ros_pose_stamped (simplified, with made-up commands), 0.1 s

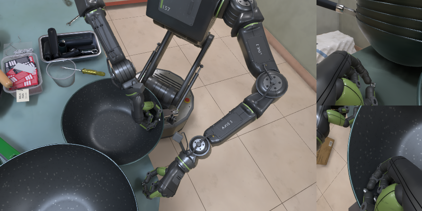R 475 161 80, -43 77 -48, 77 3 -63, 0, tips 18 35 106, 19 56 108, 6 44 68, -10 41 60, -21 40 55. L 692 230 40, 38 -63 -68, -92 -34 -19, 0, tips 17 -36 106, 19 -55 108, 6 -44 67, -10 -41 59, -21 -40 53. Camera 849 244 750, -53 -15 -83, -48 86 16
right_pose: {position: {x: 0.4749, y: 0.1608, z: 0.0804}, orientation: {x: -0.694, y: -0.510, z: -0.064, w: 0.505}}
right_gripper: {position: 0.0000}
right_thumb: {thumb_x: 0.0181, thumb_y: 0.0354, thumb_z: 0.1060}
right_index: {index_x: 0.0188, index_y: 0.0561, index_z: 0.1081}
right_middle: {middle_x: 0.0062, middle_y: 0.0437, middle_z: 0.0676}
right_ring: {ring_x: -0.0096, ring_y: 0.0410, ring_z: 0.0602}
right_little: {little_x: -0.0211, little_y: 0.0400, little_z: 0.0547}
left_pose: {position: {x: 0.6917, y: 0.2304, z: 0.0402}, orientation: {x: 0.730, y: -0.553, z: 0.373, w: 0.153}}
left_gripper: {position: 0.0000}
left_thumb: {thumb_x: 0.0173, thumb_y: -0.0356, thumb_z: 0.1065}
left_index: {index_x: 0.0187, index_y: -0.0550, index_z: 0.1078}
left_middle: {middle_x: 0.0065, middle_y: -0.0439, middle_z: 0.0667}
left_ring: {ring_x: -0.0099, ring_y: -0.0414, ring_z: 0.0591}
left_little: {little_x: -0.0212, little_y: -0.0402, little_z: 0.0535}

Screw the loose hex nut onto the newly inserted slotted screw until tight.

right_pose: {position: {x: 0.4748, y: 0.1607, z: 0.0804}, orientation: {x: -0.694, y: -0.510, z: -0.064, w: 0.504}}
right_gripper: {position: 0.0005}
right_thumb: {thumb_x: 0.0184, thumb_y: 0.0377, thumb_z: 0.1050}
right_index: {index_x: 0.0195, index_y: 0.0536, index_z: 0.1069}
right_middle: {middle_x: 0.0062, middle_y: 0.0437, middle_z: 0.0675}
right_ring: {ring_x: -0.0096, ring_y: 0.0411, ring_z: 0.0604}
right_little: {little_x: -0.0207, little_y: 0.0399, little_z: 0.0546}
left_pose: {position: {x: 0.6914, y: 0.2324, z: 0.0327}, orientation: {x: 0.753, y: -0.571, z: 0.301, w: 0.127}}
left_thumb: {thumb_x: 0.0178, thumb_y: -0.0390, thumb_z: 0.1047}
left_index: {index_x: 0.0190, index_y: -0.0520, index_z: 0.1060}
left_middle: {middle_x: 0.0064, middle_y: -0.0440, middle_z: 0.0672}
left_ring: {ring_x: -0.0102, ring_y: -0.0414, ring_z: 0.0592}
left_little: {little_x: -0.0207, little_y: -0.0403, little_z: 0.0533}
